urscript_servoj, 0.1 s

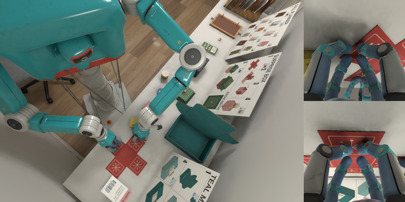R joints 35 12 -51 90 20 -76 -12, 464 -7 18, 42 24 -88, 19 92 34, 14, tips 0 -13 122, 14 0 123, 0 14 123, -14 0 123. L joints 75 40 -103 91 -105 34 102, 470 112 15, 18 -33 -93, 89 46 1, 15, tips 0 14 123, 13 0 122, 0 -14 124, -14 0 123. Torso joints 504. Base. Camera 575 76 856, -29 21 -93, 41 91 8
servoj([0.6186, 0.2073, -0.8965, 1.5774, 0.3446, -1.3205, -0.2081]) # right
rq_move(227) # right
set_thumb([0.000, -0.013, 0.122]) # right
set_index([0.014, 0.000, 0.123]) # right
set_middle([0.000, 0.014, 0.123]) # right
set_ring([-0.014, 0.000, 0.123]) # right
servoj([1.3106, 0.6961, -1.8045, 1.5965, -1.8397, 0.5886, 1.7831]) # left
rq_move(224) # left
set_thumb([0.000, 0.014, 0.123]) # left
set_index([0.013, 0.000, 0.122]) # left
set_middle([0.000, -0.014, 0.124]) # left
set_ring([-0.014, 0.000, 0.123]) # left
set_torso([0.504])
set_base([0.000, 0.000, 0.0000])

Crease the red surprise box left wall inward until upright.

servoj([0.6142, 0.2051, -0.9010, 1.5504, 0.3478, -1.3050, -0.2134]) # right
rq_move(208) # right
set_thumb([0.000, -0.022, 0.126]) # right
set_index([0.024, 0.000, 0.126]) # right
set_ring([-0.015, 0.000, 0.123]) # right
servoj([1.3134, 0.6659, -1.7953, 1.5596, -1.8138, 0.5961, 1.7636]) # left
rq_move(223) # left
set_index([0.018, 0.000, 0.124]) # left
set_middle([0.000, -0.014, 0.123]) # left
set_base([0.000, 0.000, -0.0002])
